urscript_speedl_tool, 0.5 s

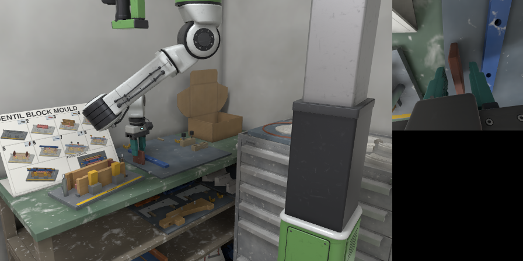R -248 452 1288, 0 100 0, 58 0 81, 34. Base. Camera 515, 0 27 96, 100 0 0

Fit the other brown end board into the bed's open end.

speedl(in_tool([0.000, 0.000, 0.000, 0.00, 0.00, 0.00]), a=5)
rq_move(255)
set_base([0.000, 0.000, 0.000])
